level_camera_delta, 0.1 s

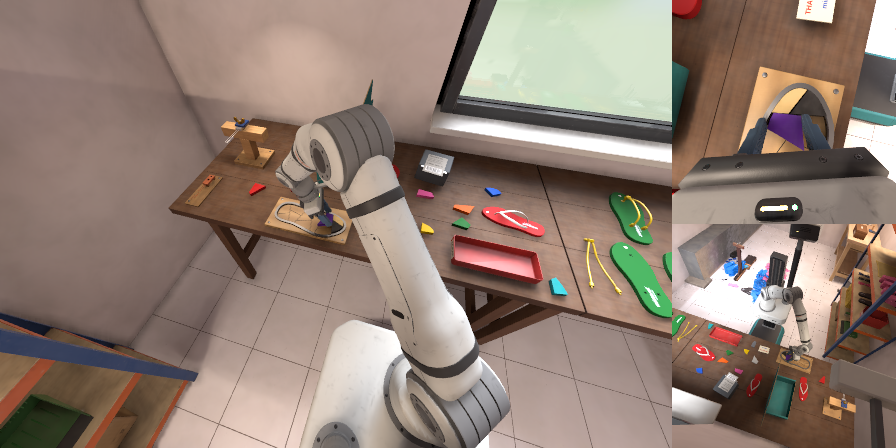R -28 650 522, 44 90 2, 4 0 -100, 51. Base. Camera 685, 0 80 60, 100 0 0

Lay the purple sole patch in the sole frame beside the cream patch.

R500500500500500500516 B500500500
